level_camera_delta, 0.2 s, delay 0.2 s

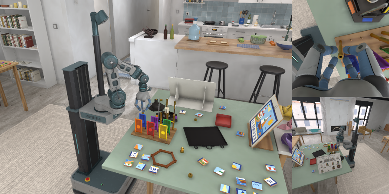R -24 864 1497, 0 100 0, 16 0 -99, 28, tips 0 -24 158, 23 0 157, 0 23 157, -24 0 158. Base. Camera 1801, 0 45 89, 100 0 0

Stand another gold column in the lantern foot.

R500504500500500500501t500500500i501500500m500501500r500500500 B500500500
